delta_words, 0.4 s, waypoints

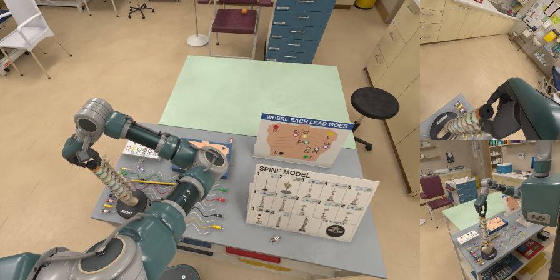R -410 577 328, -1 100 0, -99 -1 -11, 17, tips 16 24 124, 15 68 126, 7 44 70, -10 41 62, -21 40 56. Base. Camera 969, -4 82 58, 100 5 0

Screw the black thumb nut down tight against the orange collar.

R up 1 cw 1 close 7t481506500i518494500m500500499r500500499l500500499 B500500500
